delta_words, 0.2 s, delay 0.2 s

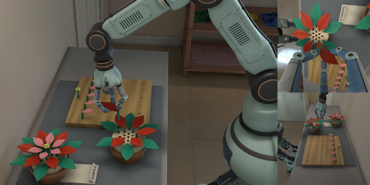R -70 782 1003, 15 99 -7, -88 17 45, 34, tips 0 -20 147, 24 15 147, -24 14 147. Base. Camera 976, 1 59 81, 100 -2 0

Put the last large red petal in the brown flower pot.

R right 3 down 33 near 35 ccw 24 tipright 1 close 15t500500500i496499499m504500499 B500500500
